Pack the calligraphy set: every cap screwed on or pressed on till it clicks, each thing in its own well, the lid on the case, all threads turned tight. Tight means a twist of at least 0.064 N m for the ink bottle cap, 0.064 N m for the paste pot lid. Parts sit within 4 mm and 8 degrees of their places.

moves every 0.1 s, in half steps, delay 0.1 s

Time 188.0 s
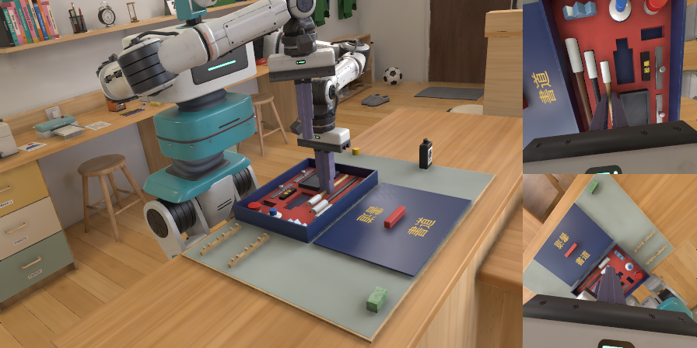C524 R515583471499600500400499510000e447532444 L526637510500600500424500565009e559565577

hold
L502496499
L503488500
L510478503499506498500
L519472509499512498500
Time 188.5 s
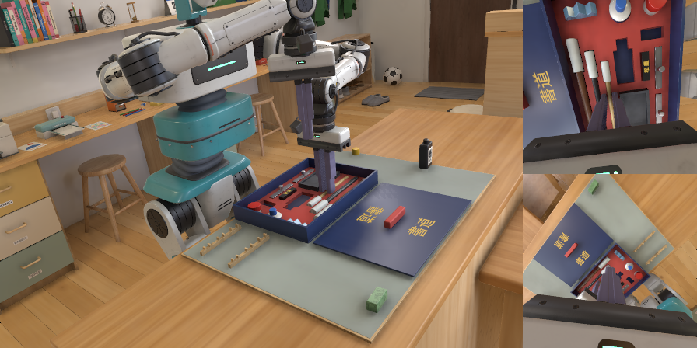C524 R515583471499600500400499510000e447532444 L526636510500600501424500565014e559564577

L532470514500520500500
L545472521501528502500
L555478524501534502500e515474541
L558480525500538500500
R500500500 L559482526500538500500
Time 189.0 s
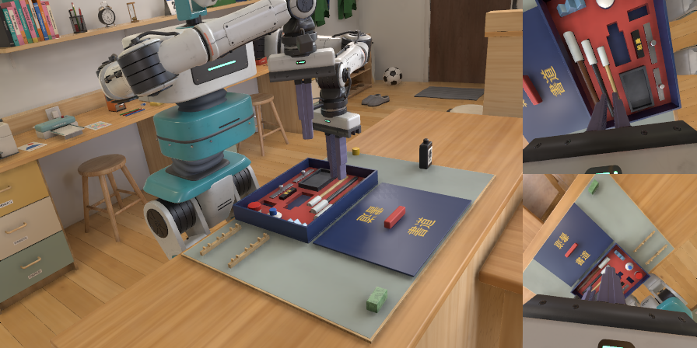C524 R515583471499600500400499510000e447532444 L536628514500600500440500580014e562559585

L562482527500538500500
L562482527500538500500
L559482526502538499500
L559482526502538499500
L560484525500538500500
